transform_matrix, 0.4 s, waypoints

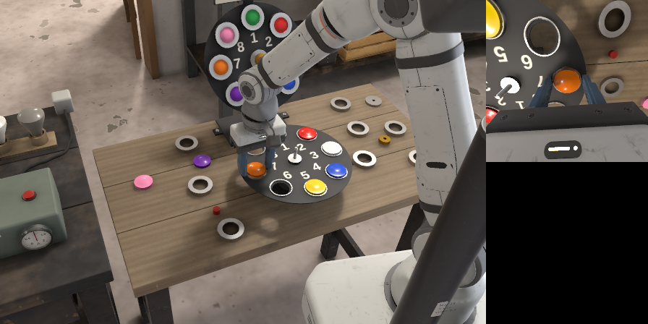R 421 256 90, 0 0 -100, -23 97 0, 52. Camera -356 446 847, 72 -15 -68, -18 -98 2
matrix: -0.973 -0.231 0.001 0.421 -0.231 0.973 -0.003 0.256 0.000 -0.003 -1.000 0.090; gripper: 0.052

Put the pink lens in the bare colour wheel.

matrix: -0.973 -0.231 0.001 0.428 -0.231 0.973 -0.002 0.284 0.000 -0.003 -1.000 0.106
